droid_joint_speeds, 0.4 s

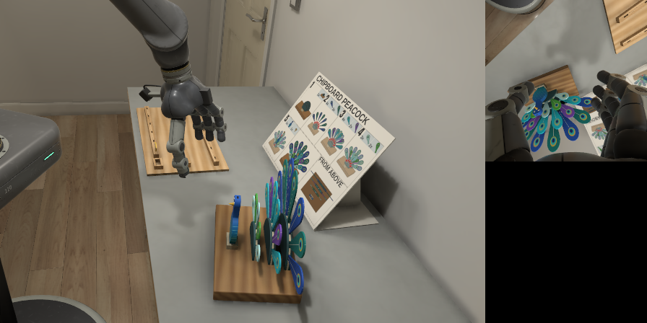R joints -38 5 -6 131 -12 33 -54, 446 234 200, 25 12 -96, 14 98 15, 112, tips 0 -73 177, 30 65 178, 0 63 178, -30 64 178. Torso joints 752. Base. Camera 672 -567 694, -12 84 -53, 97 21 11

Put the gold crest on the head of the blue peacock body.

[-0.43, 0.14, 0.09, 0.01, -0.27, -0.05, 1.46, 0.46, 0.000, 0.027, 0.001, 0.000, -0.032, 0.000, 0.000, -0.036, 0.000, 0.000, -0.035, 0.000, 0.000, 0.000, 0.000, 0.000]
